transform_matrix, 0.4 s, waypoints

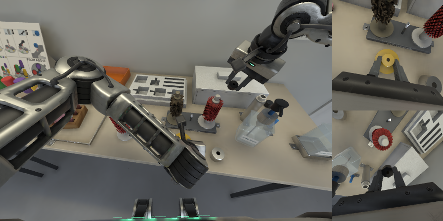R 441 -236 186, 31 -1 -95, 68 70 21, 29. L 315 -65 21, 62 -10 -78, -15 -99 0, 33. Base. Head -1 50. Camera 117 -1 434, 64 -1 -76, -2 -100 0
right matrix: -0.663 0.683 0.308 0.441 0.715 0.699 -0.011 -0.236 -0.222 0.213 -0.951 0.186; gripper: 0.029
left matrix: 0.768 -0.148 0.623 0.315 -0.113 -0.989 -0.096 -0.065 0.630 0.003 -0.776 0.021; gripper: 0.033
base: 0.000 0.000 0.000
head: -0.017 0.871

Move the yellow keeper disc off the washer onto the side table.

right matrix: -0.663 0.683 0.307 0.441 0.715 0.699 -0.011 -0.236 -0.222 0.213 -0.951 0.186; gripper: 0.015
left matrix: 0.769 -0.149 0.621 0.315 -0.115 -0.989 -0.095 -0.065 0.629 0.002 -0.778 0.026; gripper: 0.048
